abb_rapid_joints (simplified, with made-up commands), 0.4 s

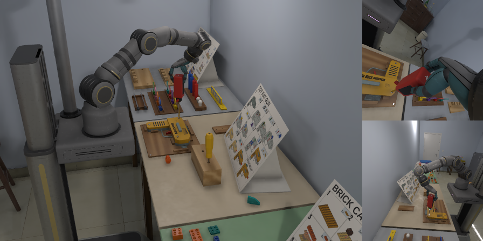R joints -29 50 -2 56 -149 -96 53, 425 293 240, 0 0 -100, -88 47 0, 36, tips 13 13 105, 20 61 106, 5 62 105. Torso joints 582. Base. Camera 91 -1343 901, 18 87 -46, 98 -21 -1
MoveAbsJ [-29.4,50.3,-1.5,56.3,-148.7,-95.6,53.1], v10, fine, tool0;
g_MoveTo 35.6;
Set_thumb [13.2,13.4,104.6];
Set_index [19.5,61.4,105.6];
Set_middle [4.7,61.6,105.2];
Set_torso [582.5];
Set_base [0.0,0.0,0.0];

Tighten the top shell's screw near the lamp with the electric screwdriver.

MoveAbsJ [-29.4,48.7,-1.8,55.6,-147.8,-96.6,55.8], v40, fine, tool0;
g_MoveTo 20.5;
Set_thumb [14.6,50.3,90.8];
Set_index [17.5,38.9,98.5];
Set_middle [4.5,44.1,99.0];
Set_base [0.0,0.3,0.0];
